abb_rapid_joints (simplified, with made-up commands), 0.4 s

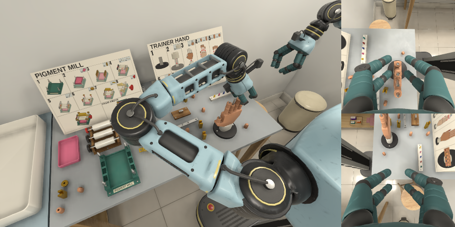R joints 91 80 -73 115 -59 86 -140, 404 -242 237, 1 50 -87, 100 -2 0, 26, tips 18 -21 131, 19 21 131, -19 21 131, -19 -21 131. L joints 97 41 -82 123 -74 67 -99, 353 -15 220, -3 -51 -86, -100 3 1, 25, tips 19 21 131, 19 -21 131, -19 -21 131, -19 21 131. Torso joints 668. Base. Camera 60 401 676, 57 -23 -79, -41 -91 -3
T_ROB_R: MoveAbsJ [90.5,79.6,-73.4,114.7,-59.2,86.5,-140.3], v10, fine, tool0;
T_ROB_R: g_MoveTo 26.3;
T_ROB_R: Set_thumb [18.4,-21.3,131.2];
T_ROB_R: Set_index [18.6,21.2,130.8];
T_ROB_R: Set_middle [-18.6,21.3,131.1];
T_ROB_R: Set_ring [-18.6,-21.2,131.1];
T_ROB_L: MoveAbsJ [96.6,40.7,-82.1,123.1,-73.9,67.2,-98.7], v10, fine, tool0;
T_ROB_L: g_MoveTo 25.1;
T_ROB_L: Set_thumb [18.6,20.8,130.8];
T_ROB_L: Set_index [18.6,-20.6,131.2];
T_ROB_L: Set_middle [-18.6,-21.2,131.1];
T_ROB_L: Set_ring [-18.6,20.9,131.1];
Set_torso [667.6];
Set_base [0.0,0.0,0.0];

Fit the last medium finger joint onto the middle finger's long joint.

T_ROB_R: MoveAbsJ [90.5,79.6,-73.4,114.8,-59.2,86.5,-140.2], v10, fine, tool0;
T_ROB_R: Set_thumb [18.4,-21.2,131.4];
T_ROB_R: Set_index [18.6,21.3,130.8];
T_ROB_R: Set_middle [-18.6,21.1,131.2];
T_ROB_R: Set_ring [-18.6,-21.4,131.2];
T_ROB_L: MoveAbsJ [104.9,49.8,-80.9,128.9,-70.7,76.3,-86.2], v150, fine, tool0;
T_ROB_L: Set_thumb [18.6,20.5,130.7];
T_ROB_L: Set_index [18.6,-20.4,130.6];
T_ROB_L: Set_middle [-18.6,-21.9,131.0];
T_ROB_L: Set_ring [-18.6,21.3,131.2];
Set_base [0.1,-0.1,0.0];
